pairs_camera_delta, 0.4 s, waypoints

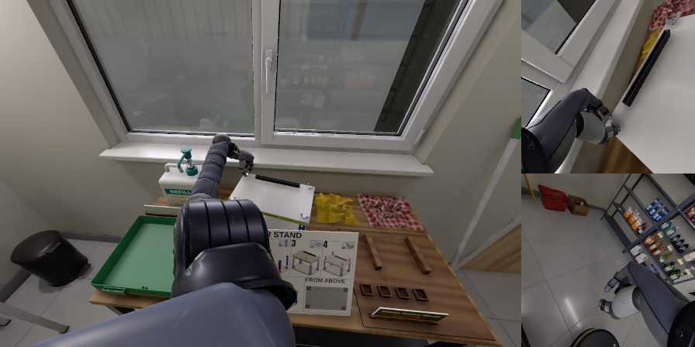R 544 393 293, 0 78 62, 43 56 -71, 7, tips 15 31 125, 16 62 125, 6 44 75, -9 41 66, -21 39 59. L -66 -7 936, 0 78 63, -74 42 -53, 5, tips 22 -32 125, 15 -61 126, 6 -43 74, -10 -40 66, -21 -39 60. Base. Head 72 39. Camera 797, 0 -78 -63

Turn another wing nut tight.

R: position x=+0 y=-1 z=+1 rotation rx=-0.1 ry=+0.0 rz=+0.0 grip=+1 thumb thumb_x=+0 thumb_y=+0 thumb_z=+0 index index_x=+0 index_y=+0 index_z=+0 middle middle_x=+0 middle_y=+0 middle_z=+0 ring ring_x=+0 ring_y=+0 ring_z=-1 little little_x=+0 little_y=+0 little_z=+0 | L: position x=+2 y=-2 z=-2 rotation rx=+0.0 ry=-10.5 rz=-8.5 grip=-5 thumb thumb_x=-28 thumb_y=-7 thumb_z=-5 index index_x=+1 index_y=+6 index_z=-3 middle middle_x=+0 middle_y=+0 middle_z=+0 ring ring_x=+0 ring_y=+0 ring_z=-1 little little_x=+0 little_y=+0 little_z=+0 | base forward=+0 left=+0 turn_left=+0.0 | head pan=-0.1 tilt=+0.0
